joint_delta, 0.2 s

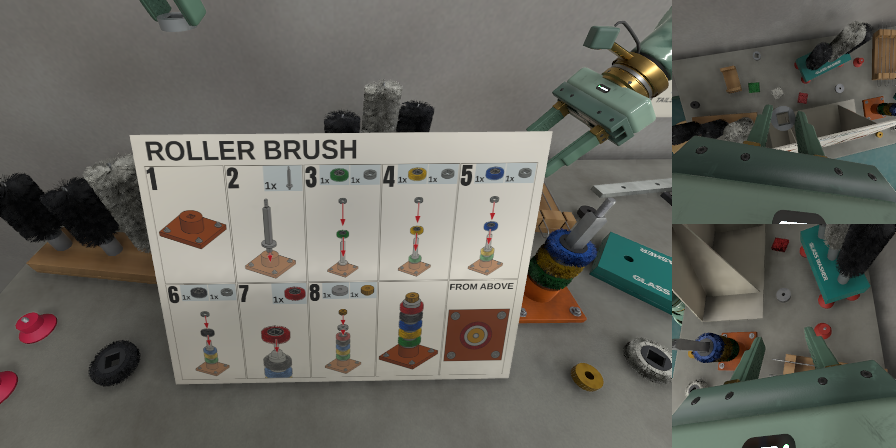R joints 112 46 -91 54 -89 118 -128, 622 -303 154, -11 63 -77, 98 19 1, 56. L joints 150 36 -98 90 -100 105 0, 564 153 355, 38 -16 -91, -38 -92 0, 32. Torso joints 184. Base. Head 0 46. Camera 221 1 416, 70 0 -72, 0 -100 0

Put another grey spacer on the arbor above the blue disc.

R500501500500500500499500 L501499500500500500501495 B485460500 E499500
